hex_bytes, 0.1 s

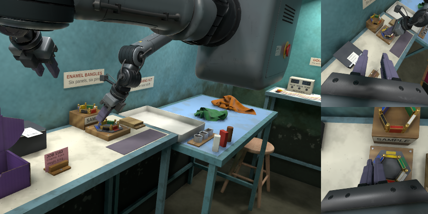R -200 363 1025, -50 85 18, 34 0 94, 7. L -303 148 771, 6 68 73, 100 0 -8, 34. Base. Camera 436, 3 28 96, 100 -9 0

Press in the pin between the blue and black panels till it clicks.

7ED7FF814800800800FFF800800800800800800A3F800800800
